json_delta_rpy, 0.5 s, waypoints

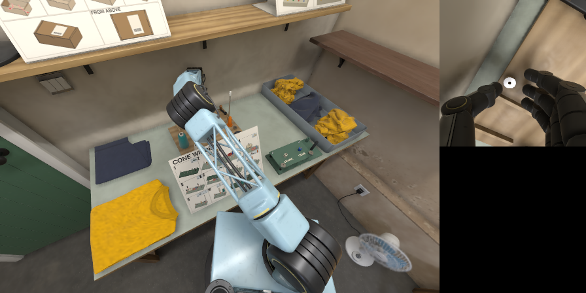R 827 416 836, 0 1 -100, -44 -90 -1, 35, tips 0 -31 176, 30 28 178, 0 28 178, -30 28 178. Base. Camera 14 210 1595, 59 5 -81, 9 -100 0

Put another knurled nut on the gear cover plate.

{"arm": {"position": {"x": 4.8, "y": 4.8, "z": -3.3}, "rotation": {"roll": 0.5, "pitch": -0.5, "yaw": 1.0}, "grip": 0.24, "thumb": {"thumb_x": 0.0, "thumb_y": -0.1, "thumb_z": 0.8}, "index": {"index_x": 0.0, "index_y": 0.3, "index_z": 0.1}, "middle": {"middle_x": 0.0, "middle_y": 0.1, "middle_z": 0.0}, "ring": {"ring_x": 0.0, "ring_y": -0.5, "ring_z": -0.7}}}
